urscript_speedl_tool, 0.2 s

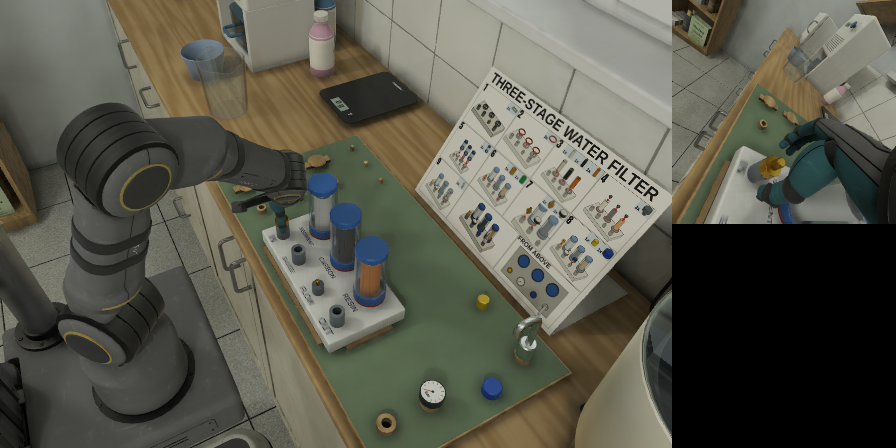R -106 724 714, 0 100 0, -13 0 99, 52, tips 13 7 104, 18 72 105, 3 72 105. Base. Camera 822, 0 72 69, 100 1 0

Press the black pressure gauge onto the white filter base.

speedl(in_tool([-0.010, -0.021, -0.194, 0.00, 0.00, 0.00]), a=5)
rq_move(88)
set_thumb([0.000, 0.000, 0.000])
set_index([0.000, 0.000, 0.000])
set_middle([0.000, 0.000, 0.000])
set_base([0.000, 0.000, 0.00])
